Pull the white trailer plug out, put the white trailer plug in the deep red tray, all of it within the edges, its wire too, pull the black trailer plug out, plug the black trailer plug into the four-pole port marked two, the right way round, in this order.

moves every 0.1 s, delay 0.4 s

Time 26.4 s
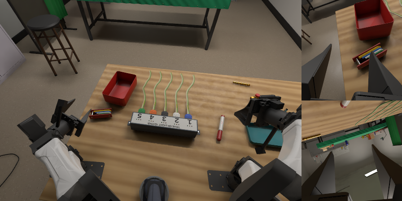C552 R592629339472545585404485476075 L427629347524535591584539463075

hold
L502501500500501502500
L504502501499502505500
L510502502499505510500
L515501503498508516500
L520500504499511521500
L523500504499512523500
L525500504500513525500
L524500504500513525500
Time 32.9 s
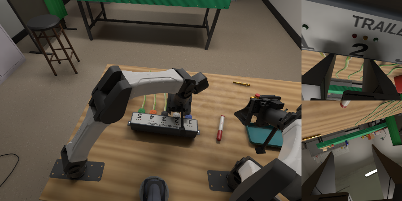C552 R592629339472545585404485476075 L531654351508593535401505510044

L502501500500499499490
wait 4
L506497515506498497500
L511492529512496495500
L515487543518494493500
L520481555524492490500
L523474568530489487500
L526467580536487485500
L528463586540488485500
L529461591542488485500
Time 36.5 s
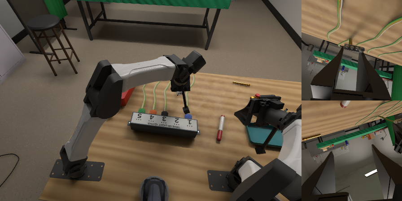C552 R592629339472545585404485476075 L534633377522578559403523506031

L479447490492513494500
L483458492497510496500
L485465493501506497500
L487469493503505497500
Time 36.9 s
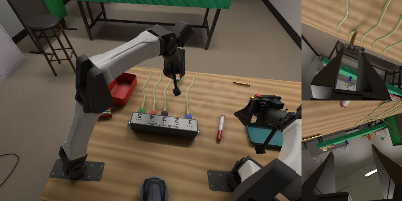C552 R592629339472545585404485476075 L528612376539580545408535517031

L487469494505503497500
L488465496507503496500
L487463498508503495500
L483461499509503496500
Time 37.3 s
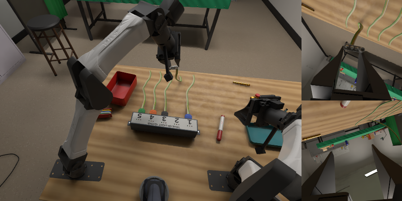C552 R592629339472545585404485476075 L524600376546578543411540523031

L478458499510503496500
L469455497512503497500
L459455495513502499500
L450456493514502502500
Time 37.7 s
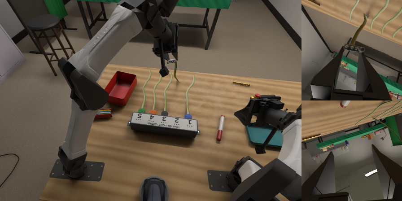C552 R592629339472545585404485476075 L520589376550572548414542527031

L444460494514501504500
L438466494514501507500
L431475493512500511500
L428483493510500515500
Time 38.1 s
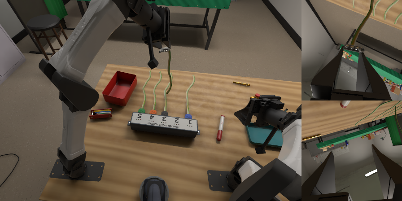C552 R592629339472545585404485476075 L512577376552565555415542532031

L427491494509500518500
L427496493508499520500
L429499492507498520500
L438499493506498517500
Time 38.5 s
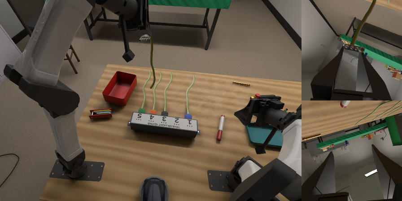C552 R592629339472545585404485476075 L491565374548558566412532536031

L449499495505498514500
L459499497504498512500
L465499497503498510500
L470499497502497508500
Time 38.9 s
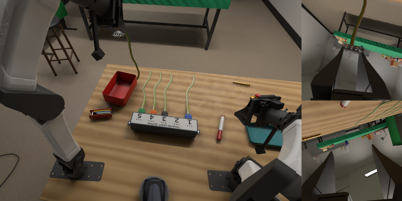C552 R592629339472545585404485476075 L471563373536560572407515534031

L474499497502497507500
L482500497501498505500
hold
hold
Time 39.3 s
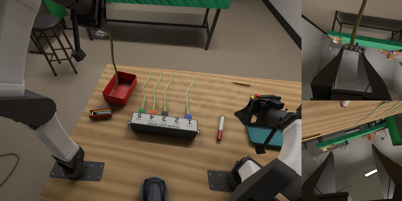C552 R592629339472545585404485476075 L460562372528560575405506531031

hold
L497501499
hold
hold
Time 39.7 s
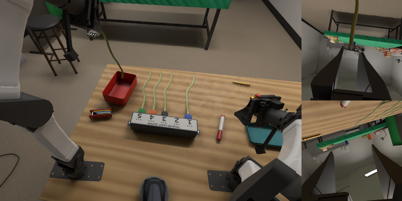C552 R592629339472545585404485476075 L456562372525560576405503530031

hold
hold
hold
hold
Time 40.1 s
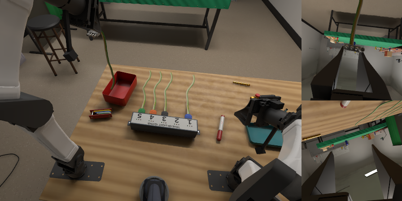C552 R592629339472545585404485476075 L456562372525560576405503530031

hold
hold
hold
hold
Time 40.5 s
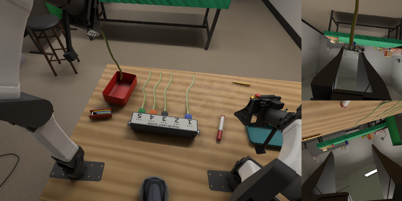C552 R592629339472545585404485476075 L455562372525560576405502530031

hold
hold
hold
hold
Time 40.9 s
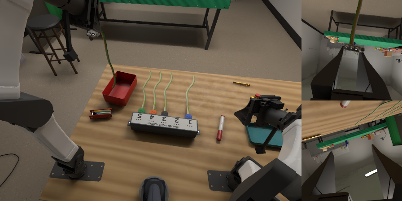C552 R592629339472545585404485476075 L455562372525560576405502530031

hold
hold
hold
hold
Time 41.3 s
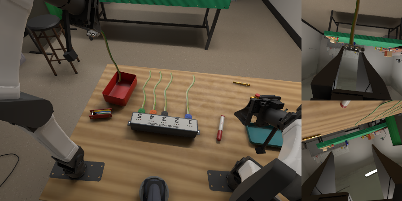C552 R592629339472545585404485476075 L455562372525560576405502530031

hold
hold
hold
hold
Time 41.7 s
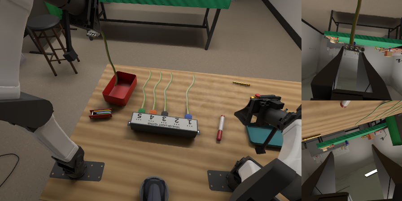C552 R592629339472545585404485476075 L455562372525560576405502530031

hold
hold
L496501500500500502500
L495501501501500502500
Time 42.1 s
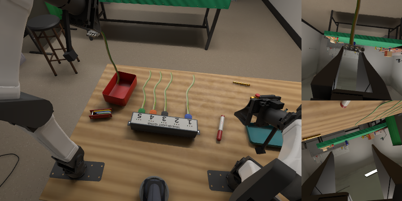C552 R592629339472545585404485476075 L455562372525560576405502530031

L493502502501499503500
L493503502
L492501504503499503500
L492501505503499503500
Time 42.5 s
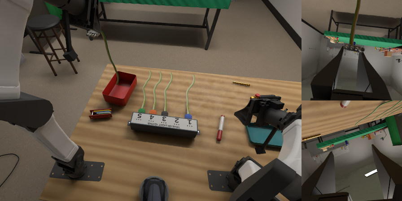C552 R592629339472545585404485476075 L455562372525560576404502530031

L491503505502499503500
L491508504499499504500
L491521502493499505500
L493534500487500506500
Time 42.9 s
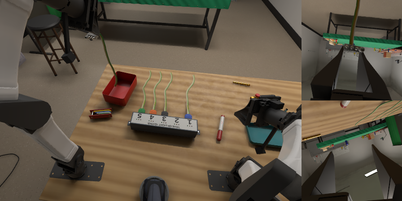C552 R592629339472545585404485476075 L453564371523561575404500529031

L496546501482500506500
L499553504480500507500
L503557514481500506500
L508559525484500505500
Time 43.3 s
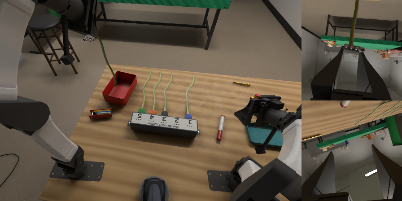C552 R592629339472545585404485476075 L451567372521564574404499528031

L512558538489500503500
L516554549494500502500
L519550557498500500500
L520549561500500500500
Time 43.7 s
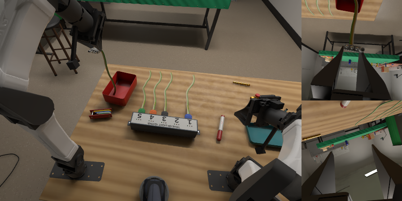C552 R592629339472545585404485476075 L451583374516578560404499528031

L519553559501500499500
L517556552501500499500
L514560536501500499500
L511565519500500499500
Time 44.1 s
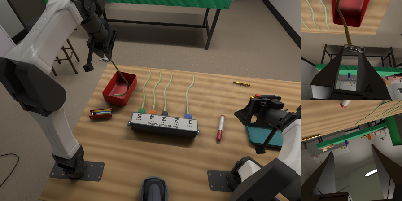C552 R592629339472545585404485476075 L455601386514586549404499529031

L508567502499500499500
L505567491498499499500
L503561483499499499500
L502556479500499500500
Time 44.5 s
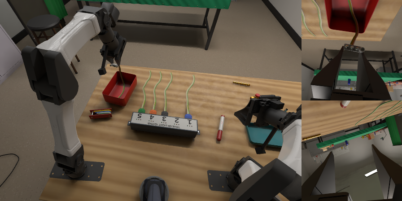C552 R592629339472545585404485476075 L459622398513589545404499529031

L502550481500499500500
L501544485501499500500
L500536491500499500500
L499528494500499500500
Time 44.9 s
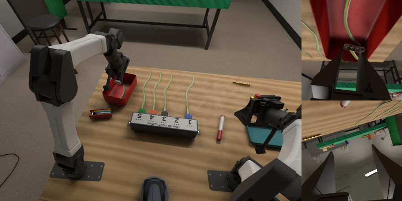C552 R592629339472545585404485476075 L459641391511592537404500529031

L500518498500499500500
hold
hold
L500508501500499500514
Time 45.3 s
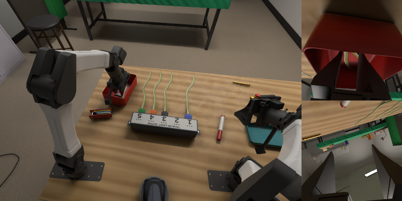C552 R592629339472545585404485476075 L459656383510594532405500530031

hold
hold
hold
L500501499499499501500
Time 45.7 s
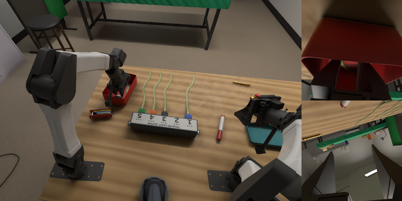C552 R592629339472545585404485476075 L459658383510594532405500530044

L498496493497499501500
L496487489495499502500
L495476486494499502500
L495462486495499502504
L495450486
L496443488498499501500
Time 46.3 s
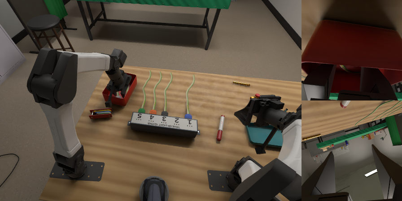C552 R592629339472545585404485476075 L459658382510594532405500530045

L497440491500499500500
L498446496502499500503
L499456501503499499500
L500470503503499499500
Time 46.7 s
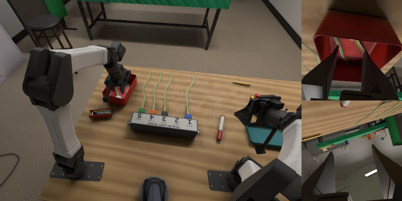C552 R592629339472545585404485476075 L458644382510594532404500530049

L499483501
hold
hold
hold
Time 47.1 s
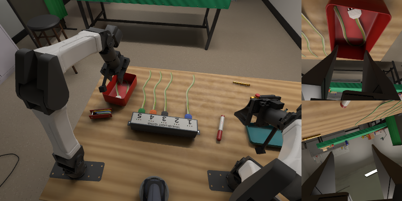C552 R592629339472545585404485476075 L459629384512592537404500529052

L505499494498496501500
L513500489498493500500
L526501481496489500500
L538503472495487500500
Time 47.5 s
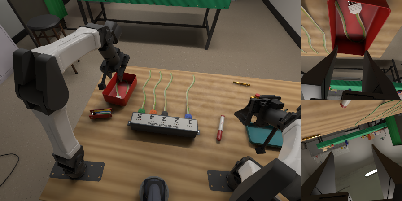C552 R592629339472545585404485476075 L459628384512592538404500529052

L548503467494487500500
L554503464493486500500
L557504464493486500500
L557504464493487500500
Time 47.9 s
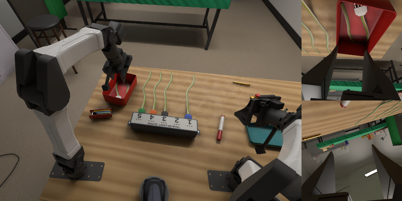C552 R592629339472545585404485476075 L466628380511593536403501526052

L556504464493487500500
L556504466494487500500
L559507468494488500500
L560513470495490499500
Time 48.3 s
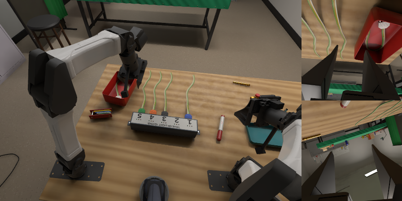C552 R592629339472545585404485476075 L484628370510594532402504519052

L558523474495492499500
L551530477495495499500
L537531483495497501500
L524527488496499501500
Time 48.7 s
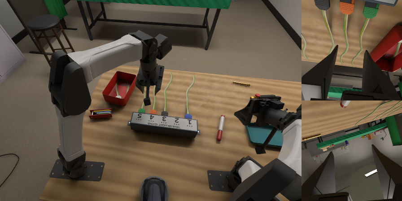C552 R592629339472545585404485476075 L501629362510595528401506514052

L514517494
L508509497499499500500
hold
hold
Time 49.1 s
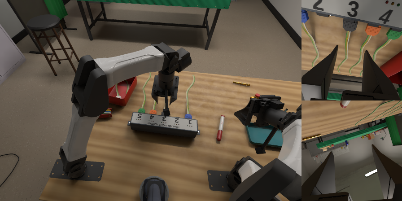C552 R592629339472545585404485476075 L516638354508597523401506511052

L506508503501499497500
L509515504503498495500
L509525502
L509527501503499495500
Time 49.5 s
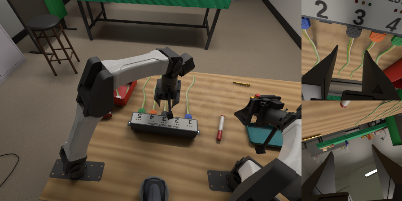C552 R592629339472545585404485476075 L518641353508597522401505511052

L508526501502499496500
L505524501502499497500
L503519500501499499500
L500515500500499500500
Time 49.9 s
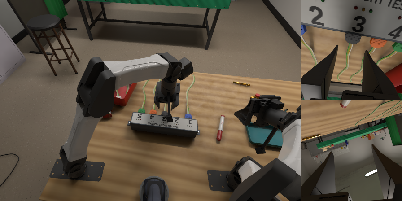C552 R592629339472545585404485476075 L518648352507597522401505510052

hold
hold
hold
hold
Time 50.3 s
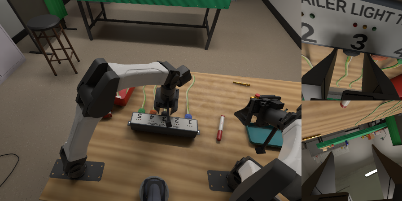C552 R592629339472545585404485476075 L517654352508597522401506510052

L501502500500500500460
L501502500500500500460
L501502500500500500460
L501502501500499500490
L501502501500499500490
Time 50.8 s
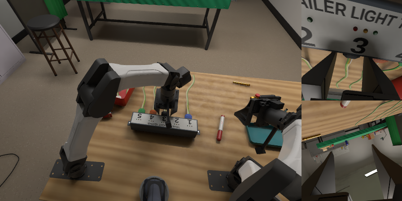C552 R592629339472545585404485476075 L517655352508597522401505510052

L501502501500499500490
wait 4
L507498516507498497500
L513494532514497495500
L519488548521495492500
L524483563528493489500
L529476578535490486500
L534469591541488484500
L537465599545489483500
L539462605548489483500
L539462605547484480500
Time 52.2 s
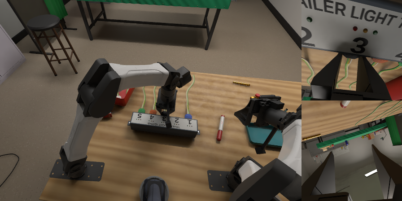C552 R592629339472545585404485476075 L517654354507597523401505509031

L539462605546479478500
L538462604547483480500
L535465588540491485500
L517479541520498494500
L508490521509498497500
